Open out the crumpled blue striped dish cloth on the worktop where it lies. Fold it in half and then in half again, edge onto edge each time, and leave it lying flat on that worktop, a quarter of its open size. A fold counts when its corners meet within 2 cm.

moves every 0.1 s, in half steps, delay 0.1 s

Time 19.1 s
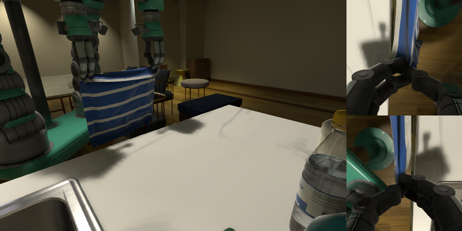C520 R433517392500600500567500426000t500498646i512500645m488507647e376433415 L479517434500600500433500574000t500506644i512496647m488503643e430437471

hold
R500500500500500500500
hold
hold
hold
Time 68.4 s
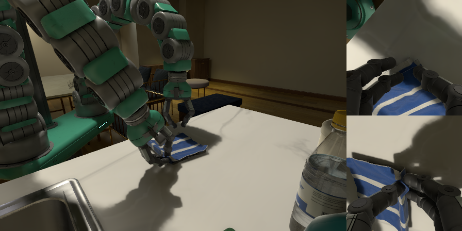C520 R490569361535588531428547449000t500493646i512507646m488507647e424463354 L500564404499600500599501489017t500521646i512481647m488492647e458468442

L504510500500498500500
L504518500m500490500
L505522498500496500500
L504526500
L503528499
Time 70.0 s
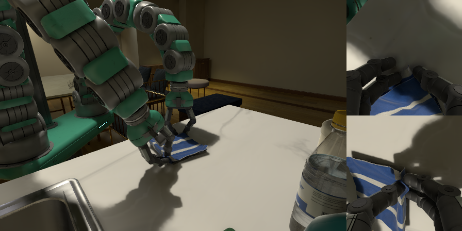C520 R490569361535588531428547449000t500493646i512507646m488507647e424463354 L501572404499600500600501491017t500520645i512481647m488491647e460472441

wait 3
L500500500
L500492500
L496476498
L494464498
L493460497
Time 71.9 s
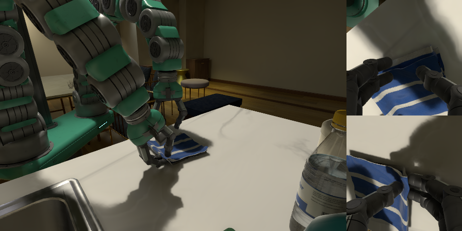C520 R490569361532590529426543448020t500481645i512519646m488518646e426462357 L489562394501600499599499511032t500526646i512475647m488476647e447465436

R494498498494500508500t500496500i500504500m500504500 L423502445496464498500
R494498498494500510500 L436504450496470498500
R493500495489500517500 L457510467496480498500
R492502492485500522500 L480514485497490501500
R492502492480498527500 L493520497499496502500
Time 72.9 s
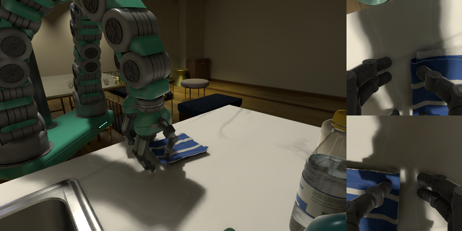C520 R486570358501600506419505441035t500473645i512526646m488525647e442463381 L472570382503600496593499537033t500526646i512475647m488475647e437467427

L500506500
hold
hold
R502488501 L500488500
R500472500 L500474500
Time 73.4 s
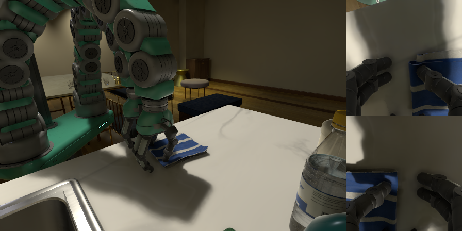C520 R485571358497600504419500441035t500473645i512526646m488525647e444464382 L472571382503600496593499537033t500526646i512475647m488475647e437468427

R499452497 L494452504500496500500
R496436494 L484436508500492500500
R493430491 L465428516500486500500
R492428484 L449428524499480502500
R490430483 L441430528499476502500
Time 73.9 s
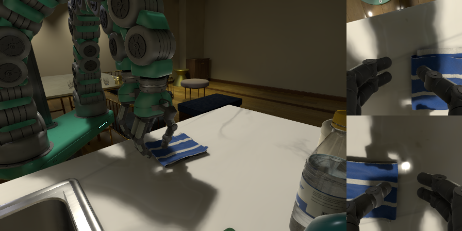C520 R484557356498600504419500441035t500473645i512526646m488525647e438456382 L467556384504600496590499544033t500526646i512475647m488475647e429457433

R491434481 L441434528499476502500
R491450485 L455446520499480502500
R494466489 L469464513501486503500
R498482495 L484482508
hold
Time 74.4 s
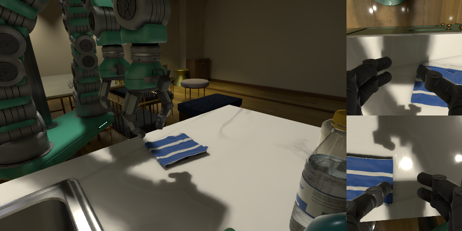C520 R482543352498600504419500441035t500473645i512526646m488525647e434451380 L455543390503600496581500558033t500526646i512475647m488475647e418449440

L500500500500498500500
R500502500
hold
hold
hold
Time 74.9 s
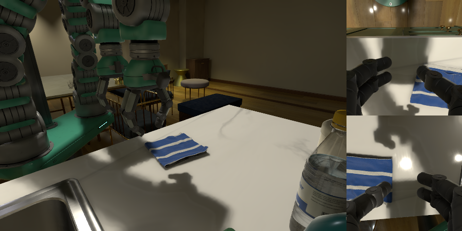C520 R482543352497600504419500441035t500473645i512526646m488525647e434451380 L455543390503600496581500559033t500526646i512475647m488475647e418449440

hold
hold
hold
hold
hold
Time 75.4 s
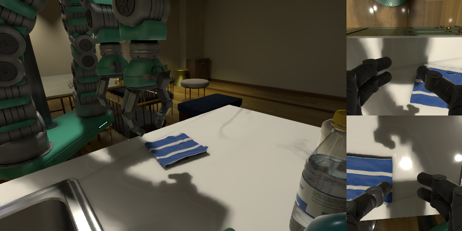C520 R482543352497600504419500441035t500473645i512526646m488525647e434451380 L455543390503600496581500559033t500526646i512475647m488475647e418449440

done
